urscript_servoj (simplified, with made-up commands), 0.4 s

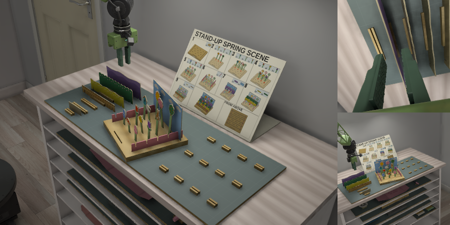R joints -12 41 100 0 39 43, 859 174 139, 1 0 -100, -51 -86 0, 24. Torso joints 696. Base. Camera 1442 -1122 806, -25 81 -53, 95 30 1
servoj([-0.2161, 0.7158, 1.7378, -0.0061, 0.6801, 0.7533])
rq_move(196)
set_torso([0.696])
set_base([0.000, 0.000, 0.0000])

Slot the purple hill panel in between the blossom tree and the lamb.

servoj([-0.2658, 0.7268, 1.8309, 0.0061, 0.5799, 0.7702])
